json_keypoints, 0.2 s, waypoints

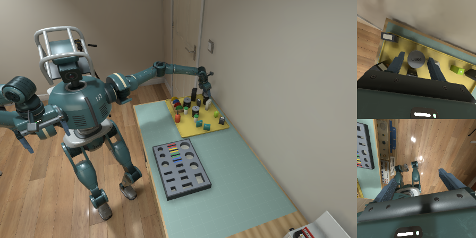R 355 -218 455, 0 0 -100, 0 -100 0, 110. L 202 850 104, 10 33 -94, 96 -29 0, 61. Base. Camera 1002 -220 984, -54 52 -66, 68 73 2
{"right": {"points": [354.9, -218.2, 574.7, 354.9, -153.1, 454.7, 354.9, -283.1, 454.6]}, "left": {"points": [190.0, 810.9, 217.1, 240.3, 838.5, 104.2, 163.1, 862.0, 104.4]}, "base": [0.0, 0.0, 0.000]}

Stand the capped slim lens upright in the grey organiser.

{"right": {"points": [354.9, -218.1, 574.7, 354.9, -153.1, 454.7, 354.9, -283.1, 454.6]}, "left": {"points": [190.2, 810.7, 194.0, 240.3, 838.3, 81.1, 163.1, 861.8, 81.4]}, "base": [-0.1, 0.0, 0.000]}
